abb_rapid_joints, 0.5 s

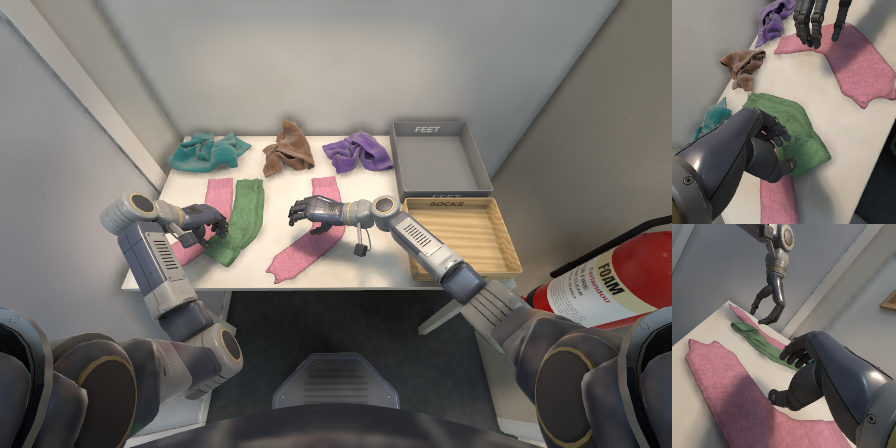R joints 21 32 -64 59 107 -45 -91, 494 89 865, 12 56 -82, 17 80 57, 50, tips 15 14 125, 21 79 126, 4 79 125, -13 80 122, -27 82 110. L joints 13 17 20 90 21 -92 -61, 453 322 871, -10 6 -99, -85 52 12, 27, tips 14 -25 124, 22 -68 126, 4 -67 125, -12 -67 121, -28 -69 109. Torso joints 661. Base. Head 0 58. Camera 102 1 1508, 53 0 -85, 0 -100 0
T_ROB_R: MoveAbsJ [21.4,32.1,-63.8,59.4,106.8,-45.4,-90.8], vmax, fine, tool0;
T_ROB_R: g_MoveTo 50.4;
T_ROB_R: Set_thumb [14.6,13.9,124.7];
T_ROB_R: Set_index [21.4,79.4,125.8];
T_ROB_R: Set_middle [4.3,79.4,125.2];
T_ROB_R: Set_ring [-12.6,79.7,121.8];
T_ROB_R: Set_little [-27.3,81.6,109.7];
T_ROB_L: MoveAbsJ [13.4,16.9,20.0,90.1,21.4,-91.9,-61.2], vmax, fine, tool0;
T_ROB_L: g_MoveTo 27.1;
T_ROB_L: Set_thumb [14.1,-25.2,124.5];
T_ROB_L: Set_index [22.0,-67.7,125.9];
T_ROB_L: Set_middle [3.9,-66.8,125.0];
T_ROB_L: Set_ring [-12.5,-67.4,121.3];
T_ROB_L: Set_little [-28.1,-68.7,109.4];
Set_torso [661.5];
Set_base [0.0,0.0,0.0];
Set_head [-0.1,58.0];

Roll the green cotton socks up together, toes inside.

T_ROB_R: MoveAbsJ [21.4,32.1,-63.8,59.5,106.8,-45.4,-90.8], vmax, fine, tool0;
T_ROB_R: g_MoveTo 50.1;
T_ROB_R: Set_thumb [14.6,14.0,124.7];
T_ROB_R: Set_middle [4.4,79.5,125.1];
T_ROB_R: Set_little [-27.3,81.8,109.7];
T_ROB_L: MoveAbsJ [8.4,27.0,12.9,77.5,5.9,-94.4,-50.8], vmax, fine, tool0;
T_ROB_L: g_MoveTo 28.6;
T_ROB_L: Set_thumb [15.2,-25.5,124.4];
T_ROB_L: Set_index [22.0,-69.4,125.5];
T_ROB_L: Set_middle [3.9,-68.5,125.6];
T_ROB_L: Set_ring [-12.4,-69.1,121.9];
T_ROB_L: Set_little [-27.1,-70.6,109.5];
Set_base [0.1,0.0,0.0];
